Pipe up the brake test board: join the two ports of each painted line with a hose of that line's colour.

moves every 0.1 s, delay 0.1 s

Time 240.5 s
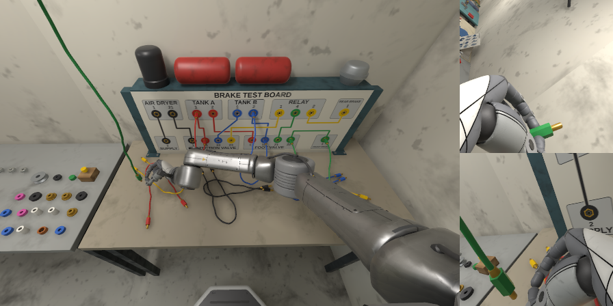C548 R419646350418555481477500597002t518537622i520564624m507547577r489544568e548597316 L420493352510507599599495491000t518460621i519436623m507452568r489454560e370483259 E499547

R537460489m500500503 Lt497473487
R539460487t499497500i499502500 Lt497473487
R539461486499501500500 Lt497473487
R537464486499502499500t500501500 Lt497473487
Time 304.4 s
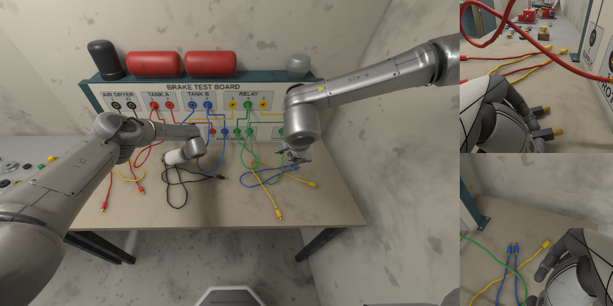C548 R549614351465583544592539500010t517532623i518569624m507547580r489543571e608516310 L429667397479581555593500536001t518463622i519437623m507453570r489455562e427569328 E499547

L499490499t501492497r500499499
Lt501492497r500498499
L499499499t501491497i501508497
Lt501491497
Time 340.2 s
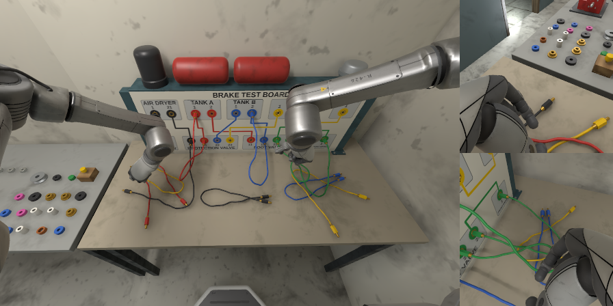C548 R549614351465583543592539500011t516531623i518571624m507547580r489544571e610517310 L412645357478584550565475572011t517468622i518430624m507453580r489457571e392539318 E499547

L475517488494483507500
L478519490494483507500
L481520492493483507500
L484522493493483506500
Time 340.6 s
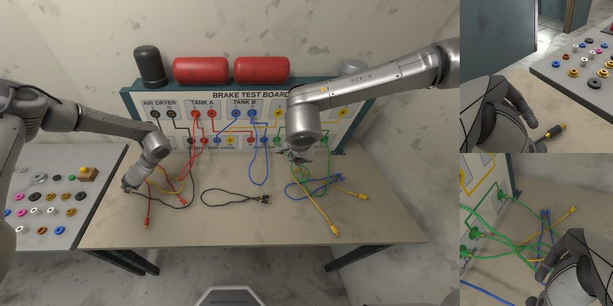C548 R549614351465583543592539500011t516531623i518571624m507547580r489544571e610517310 L401652351458584534547488587011t517468622i518430624m507453580r489457571e393548319 E499547

L488524495493485505500
L492523497496490504500
L496520498498495502500
L498512498
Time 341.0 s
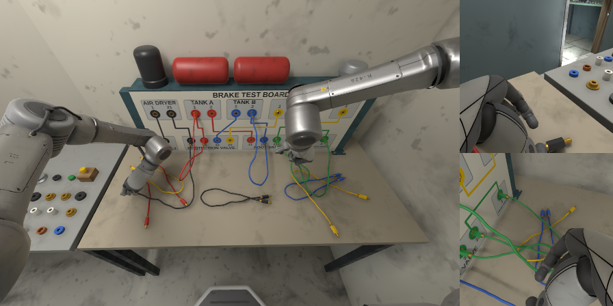C548 R549614351465583543592539500011t516531623i518571624m507547580r489544571e610517310 L395662349447583516528499596011t517468622i518430624m507453580r489457571e397560320 E499547

hold
hold
hold
L493504500
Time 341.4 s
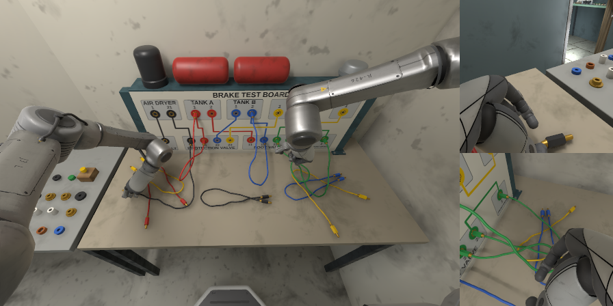C548 R549614351465583543592539500011t516531623i518571624m507547580r489544571e610517310 L394665349446583515527500596011t517468622i518430624m507453580r489457571e398563320 E499547

L486510502500500499500
L485514502
L489513502
L495512500
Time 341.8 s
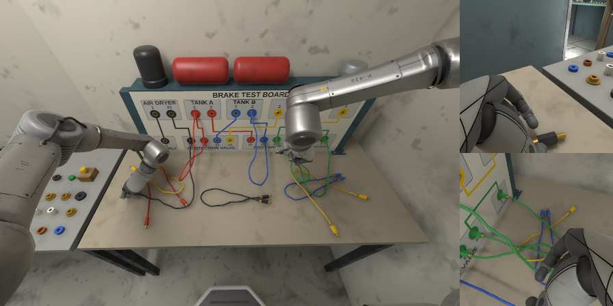C548 R549614351465583543592539500011t516531623i518571624m507547580r489544571e610517310 L390669350447583515527500596011t517468622i518430624m507453580r489457571e398566319 E499547

L499509499501501500500
hold
hold
L500500499
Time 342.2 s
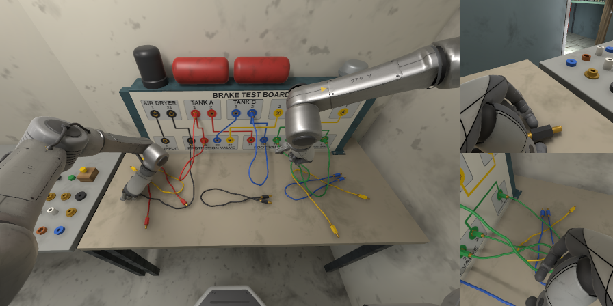C548 R549614351465583543592539500011t516531623i518571624m507547580r489544571e610517310 L389673350447583516528500596011t517468622i518430624m507453580r489457571e399569319 E499547

Lt500498500i500502500
Lt501495500i500505500
hold
Lt501495500i501505500
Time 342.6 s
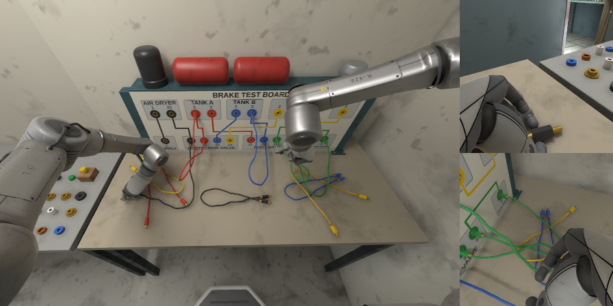C548 R549614351465583543592539500011t516531623i518571624m507547580r489544571e610517310 L389673350447583516528500596008t517466622i518432624m507453580r489457571e399569319 E499547

Lt501495500i501505500
Lt500496499i500504499
Lt501488495i502512494m500500497r500500498
Lt502480492i503520490r500500497
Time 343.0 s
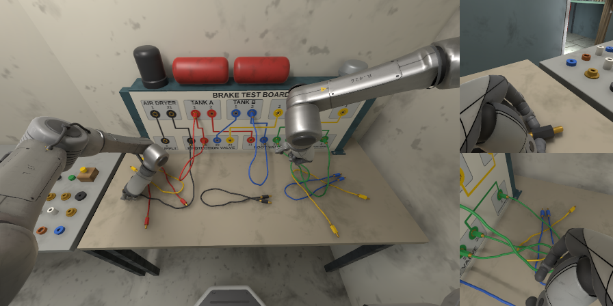C548 R549614351465583543592539500011t516531623i518571624m507547580r489544571e610517310 L389673350447583516528500596003t517463623i519434624m507453580r489457571e399569319 E499547

L500498499t502481493i504519490m500500496r500500497
L500494499t501488496i498513493m500500497r500500497
L500490499t501491497i496509495m500500497r500500497
L500485499t501491497m500500497r500500497
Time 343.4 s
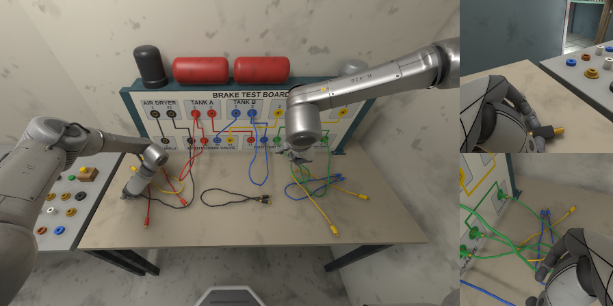C548 R549614351465583543592539500011t516531623i518571624m507547580r489544571e610517310 L389673350447583516528500596000t518461622i519436624m507453575r489456567e398569319 E499547

L500481499t501491497m500500497r500499497
L500477499t501491497m500500497r500499497
L501477499t501491497m500500497r500499497
L500484499
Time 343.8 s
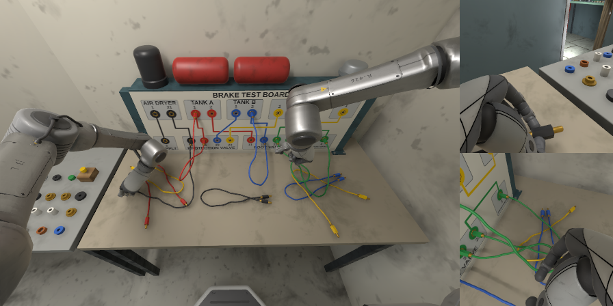C548 R549614351465583543592539500011t516531623i518571624m507547580r489544571e610517310 L389664350447583516528499596001t518461622i519435624m507453571r489455563e395561319 E499547

Lt501491497m500499498r500499498
hold
hold
L501488499t501491497m500499499r500499499e503491503
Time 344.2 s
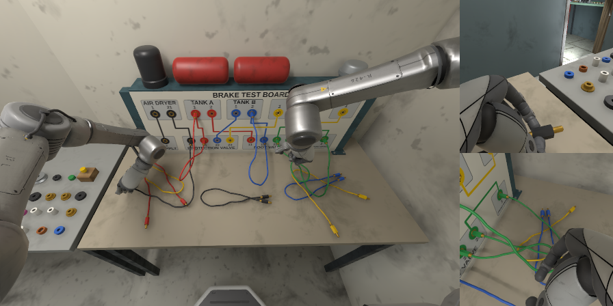C548 R549614351465583543592539500011t516531623i518571624m507547580r489544571e610517310 L389662350447583516528499596001t518461622i519435624m507452569r489454561e395560319 E499547

L503475499500502500500e499481502
L507463500501508499500t501490497i502511495r500499500e494470500
L511458501502514499500t501491497i501510495e493462499
L516456503502518498500t501490497i501511495
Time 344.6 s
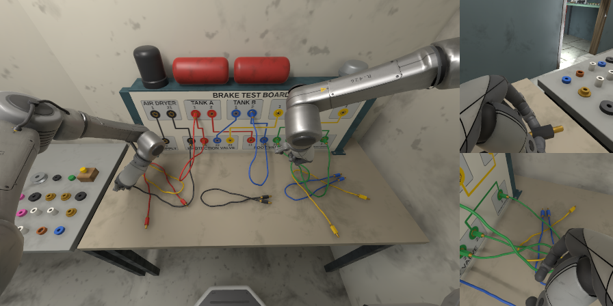C548 R549614351465583543592539500011t516531623i518571624m507547580r489544571e610517310 L390654350448584519532499595002t518461622i519435624m507451568r489453560e393552319 E499547

L521457505502519498500t501487496i502513494
L525462507502519498500t501485494i503515492
L528465510502519498500t501483494i503517491
L531468512501519498500t502482492i504519489
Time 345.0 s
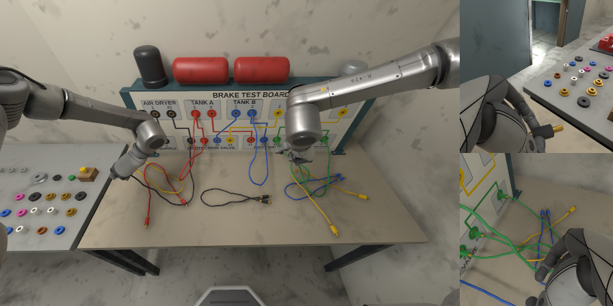C548 R549614351465583543592539500011t516531623i518571624m507547580r489544571e610517310 L400635354460584536559493580001t518461622i519435624m507451568r489453560e392533318 E499547

L532470514501518497500t501487495i503515493m500500499
L533473517501518497500t501490496i503512494
L534475519501519497500t500490497i502511495
L534478522501519497500t500491497
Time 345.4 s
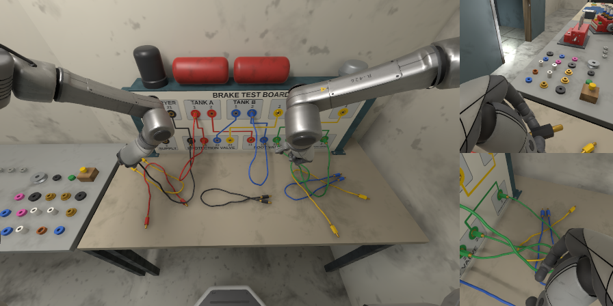C548 R549614351465583543592539500011t516531623i518571624m507547580r489544571e610517310 L414623361474585546578490562001t518461621i519435624m507451567r489453560e396524318 E499547

L533480525502519497500t500491497
L530483528501519497500t501491497
L528485531501520496500t500490497m500500501
L524488533500519496500t501488496i503514494
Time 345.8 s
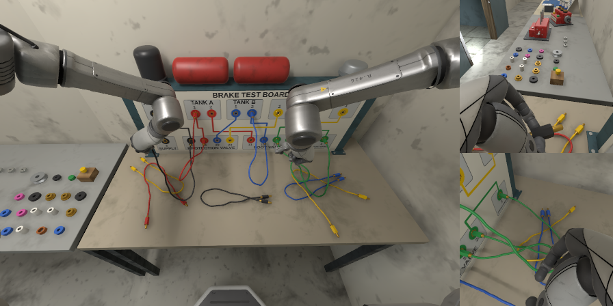C548 R549614351465583543592539500011t516531623i518571624m507547580r489544571e610517310 L428616372492585552591486538001t518461622i518435624m507451567r489453560e401520319 E499547

L520489536501519497500t501485495i503516492e508497503
L516492539501519497500t501483494i503517491e506500503
L512494540500518497500t501481492i503519489e504504503
L506497535500512497500t502480491i505521488e504508504
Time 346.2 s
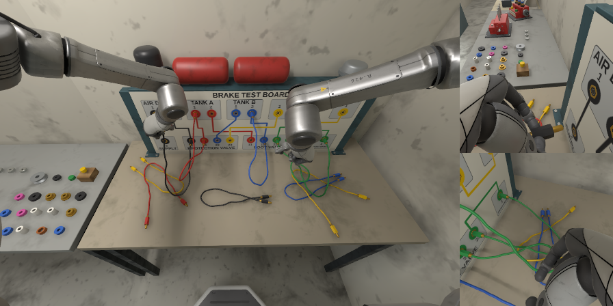C548 R549614351465583543592539500011t516531623i518571624m507547580r489544571e610517310 L437612388510585552597482512001t518460622i519436624m507451568r489453560e403519320 E499547

L502498527t502480491
L499498514501501499500t501481492
L499499504t502481492
L499499499t501486495i504516491m500500499
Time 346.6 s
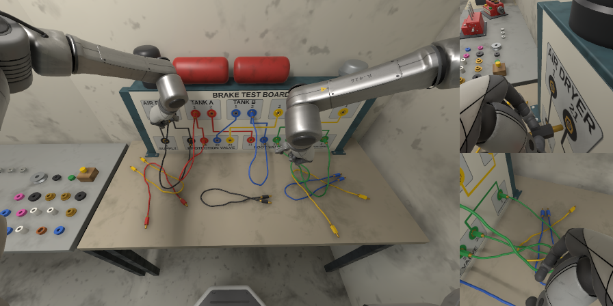C548 R549614351465583543592539500011t516531623i518571624m507547580r489544571e610517309 L439612397515585550598480505000t518460621i518436624m507451568r489453560e405521321 E499547

Lt500491498i502511495r500500499
Lt500492498
Lt500492498i499511495
Lt500491497
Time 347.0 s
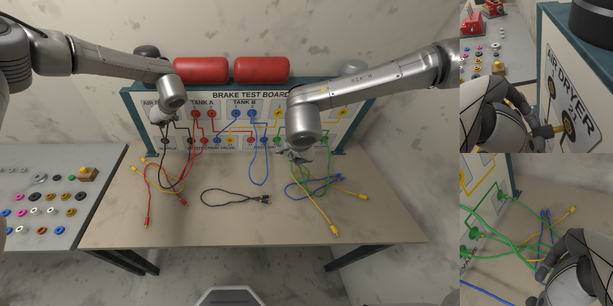C548 R549614351465583543592539500011t516531623i518571624m507547580r489544571e610517310 L439611398515585551598479505001t518461622i519436624m507451567r489453559e405521321 E499547

Lt500491497r500500501
Lt500491497
Lt500491497m500500501
Lt500491497
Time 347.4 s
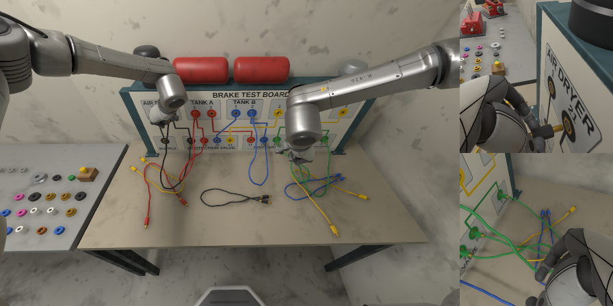C548 R549614351465583543592539500011t516531623i518571624m507547580r489544571e610517310 L439612397515585551598479505002t518461622i518436624m507451567r489453560e405521321 E499547

Lt500491497
Lt500491497
Lt500491497
Lt500491497
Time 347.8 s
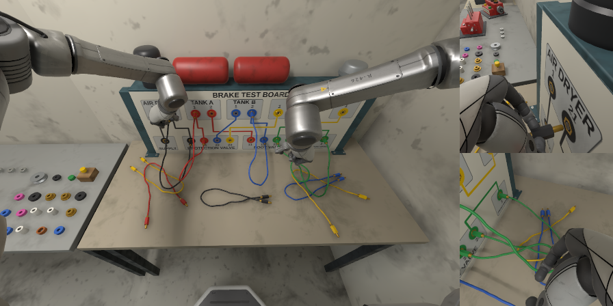C548 R549614351465583543592539500011t516531623i518571624m507547580r489544571e610517310 L439612397515585551598479505002t518461622i518436624m507451568r489453560e405521321 E499547

Lt500491497
Lt500491497
Lt500491497
L500499500499501500500t500491497
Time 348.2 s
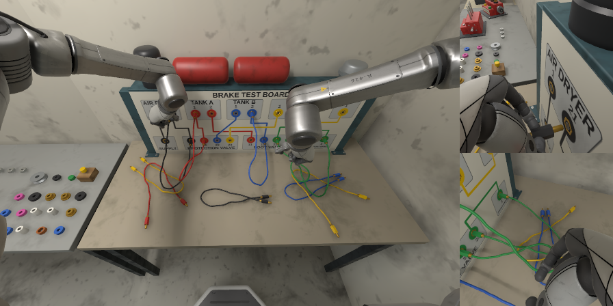C548 R549614351465583543592539500011t516531623i518571624m507547580r489544571e610517310 L439612397515585551598479505002t518461622i518436624m507451568r489453560e405521321 E499547

L500499503498501500500t500491497
L499499504t500491497
L499499503t500491497
L500499502500501500500t500491497
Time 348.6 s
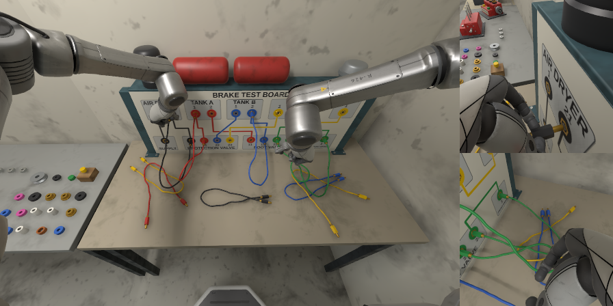C548 R549614351465583543592539500011t516531623i518571624m507547580r489544571e610517310 L438612399516586549598480505002t518461622i518436624m507451568r489453560e405521321 E499547

L500499502t500491497
L500499503t500491497
L500499503t500491497
L500499502t500490496i502511494
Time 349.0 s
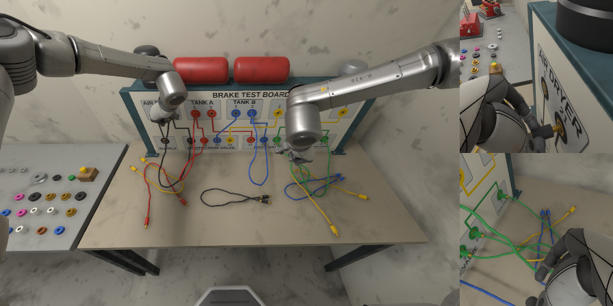C548 R549614351465583543592539500011t516531623i518571624m507547580r489544571e610517310 L439612400516586549598480504002t518461622i518436624m507451568r489453560e405522322 E499547

Lt500488496i503513493
Lt500486495i503515492
Lt500484494i503517491
Lt501481492i504520489
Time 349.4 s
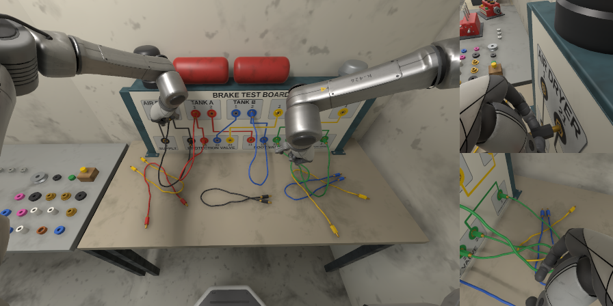C548 R549614351465583543592539500011t516531623i518571624m507547580r489544571e610517310 L439612401516586549598480504001t518461622i519436624m507451568r489453560e406522322 E499547

L499498501t502471486i506528481
L499498502t503467482i507532476
L499498506t503467482
L499499510t503468483
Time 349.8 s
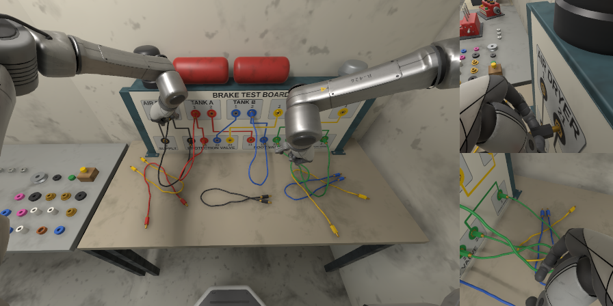C548 R549614351465583543592539500011t516531623i518571624m507547580r489544571e610517310 L438611402516586549598480504000t518460621i519436623m507451568r489453560e406522323 E499547

L499499513t503468483
L499498515t503468483i507532477
L499498514t504468483
Lt504468483
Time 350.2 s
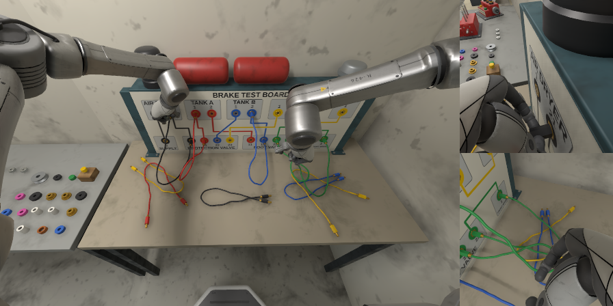C548 R549613351465583544592539500011t516531623i518571624m507547580r489544571e610517311 L438612405516586548598480504000t518460621i519436623m507451568r489453560e407524325 E499547

L499498507t504467483
L499498501t504470485i507529480
L499498499t501486495i503515493
L499498500t500501500i500501500
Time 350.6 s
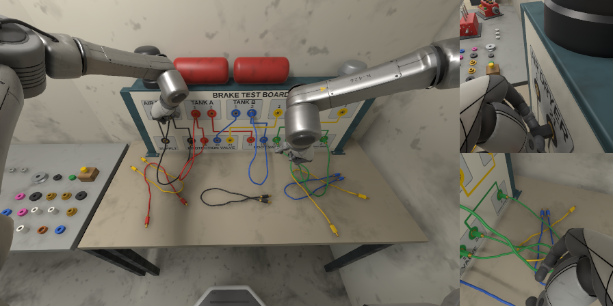C548 R549614351465583543592539500011t516531623i518571624m507547580r489544571e610517311 L438612404516586549598480504000t518460621i519436623m507451568r489453560e407524324 E499547

Li500499500
hold
Lt500500499i500500499
Lt500501500i500499500
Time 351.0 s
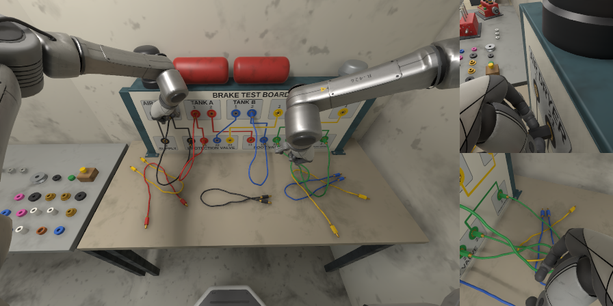C548 R549614351465583543592539500011t516531623i518571624m507547580r489544571e610517310 L438612404516586549598480504004t518462621i518434624m507451568r489453560e407523323 E499547

Lt500503500i500498500
Li500498500
Lm500500501
Lt500501501m500501506r500502505
Lt500502501i500499500m500502508
Lm500501508r500501506
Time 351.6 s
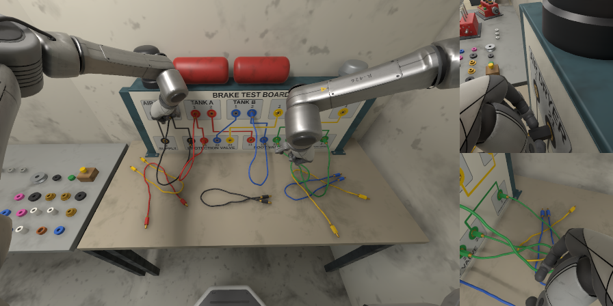C548 R549614351465583543592539500011t516531623i518571624m507547580r489544571e610517310 L438611404516586549598480504007t517466622i518432623m507452572r489455563e407523323 E499547

Lm500500506r500501506
Lt500501500m500500502r500501505
Lt500500501m500500502r500501504
L499492494t500499500i500501500
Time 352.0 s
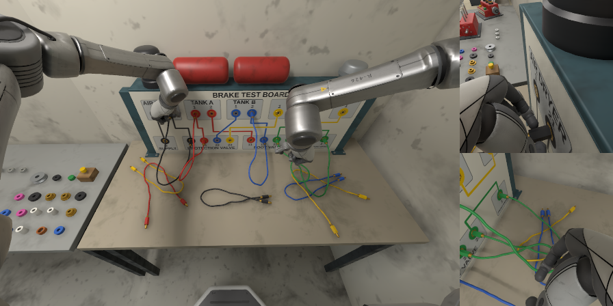C548 R549614351465583543592539500011t516531623i518571624m507547580r489544571e610517310 L438611404516586549598480504009t517467622i518431623m507453578r489456570e407523323 E499547

L497484487t501493498i501507498m500499500r500500499
L500484475500503500500t500499500i500502500m500500501r501500500
L505493464500507501500t500496499i500503499r500500499
L511500462499512502500t499502501i499499501m500500501r500500501
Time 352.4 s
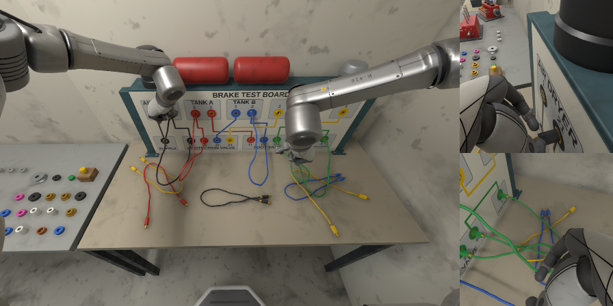C548 R549614350465583543592539500011t516531623i518571624m507547580r489544571e610517309 L438607397517586549598480501004t517464622i519434623m507453580r490456571e401517319 E499547

L515504466499516502500
L521507469499518502500i500499501
L525509470499519502500
L530510471499520502500e506496502
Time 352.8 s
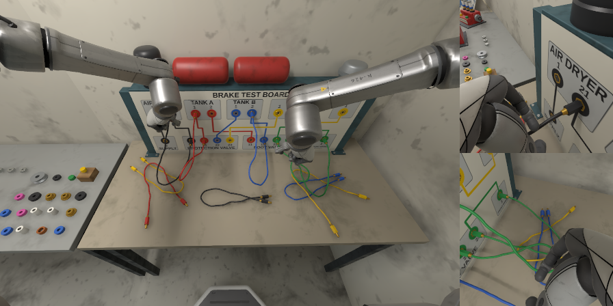C548 R549614351465583543592539500011t516531623i518571624m507547580r489544571e610517310 L444609385524586544597482482005t517465622i518433624m507453580r489456571e399515317 E499547

L533511471499520502500
L537512471499519502500
L539514472500519502500
L542515473500520502500
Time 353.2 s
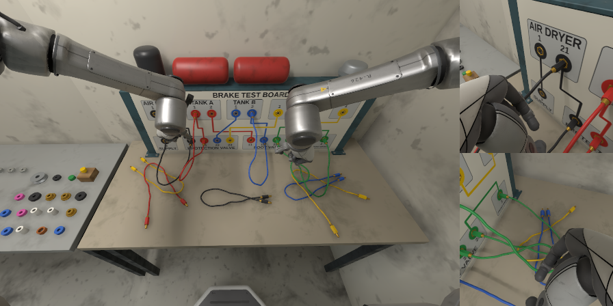C548 R549614351465583543592539500011t516531623i518571624m507547580r489544571e610517310 L458614373532588536589485456006t517465622i519433624m507453580r489456572e402514318 E499547

L543517474500520502500
L545518474501519502500e531511515
L545518475501519502500
L546519476501519502500
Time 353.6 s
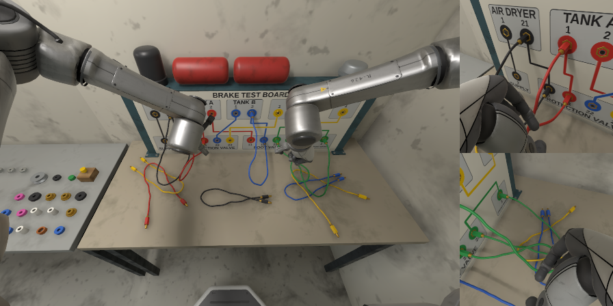C548 R549614351465583543592539499011t516531623i518571624m507547580r489544571e610517310 L478622360539589525571489430006t517465622i519433624m507453580r489456572e416518324 E499547

L546520477501519502500
L546521479501519501500
L546521480501519501500e536518509
L545522480501520501500e537518507
